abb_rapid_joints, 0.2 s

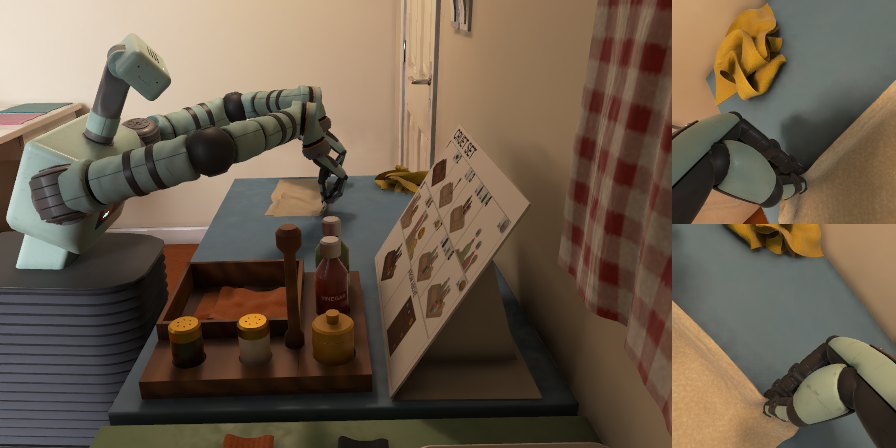R joints 129 35 -85 69 116 -95 92, 671 16 30, -26 0 -97, 97 1 -26, 0, tips 12 33 105, 18 41 105, 2 39 105. L joints 110 71 -67 88 113 -99 74, 672 240 30, -26 0 -97, -97 0 26, 0, tips 14 -31 105, 20 -40 105, 6 -39 105. Torso joints 45. Base. Camera 702 -1281 482, -1 93 -37, 100 0 -2
T_ROB_R: MoveAbsJ [128.9,34.8,-84.5,69.2,115.8,-95.4,91.9], vmax, fine, tool0;
T_ROB_R: g_MoveTo 0.0;
T_ROB_R: Set_thumb [12.1,33.1,104.9];
T_ROB_R: Set_index [18.0,40.6,105.0];
T_ROB_R: Set_middle [2.0,39.0,104.9];
T_ROB_L: MoveAbsJ [109.9,70.7,-67.0,88.0,113.0,-98.6,73.8], vmax, fine, tool0;
T_ROB_L: g_MoveTo 0.0;
T_ROB_L: Set_thumb [13.8,-31.0,104.6];
T_ROB_L: Set_index [19.5,-39.9,104.8];
T_ROB_L: Set_middle [5.9,-38.7,104.9];
Set_torso [45.5];
Set_base [0.0,0.0,0.0];

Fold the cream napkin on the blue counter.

T_ROB_R: MoveAbsJ [128.0,33.7,-84.1,66.4,115.2,-94.7,89.9], vmax, fine, tool0;
T_ROB_R: Set_thumb [15.3,55.4,95.2];
T_ROB_R: Set_index [15.9,26.4,98.2];
T_ROB_R: Set_middle [3.8,34.1,102.2];
T_ROB_L: MoveAbsJ [109.5,69.2,-67.0,85.5,112.0,-98.0,72.3], vmax, fine, tool0;
T_ROB_L: Set_thumb [15.0,-52.4,95.6];
T_ROB_L: Set_index [15.6,-26.1,98.2];
T_ROB_L: Set_middle [4.4,-33.1,101.1];
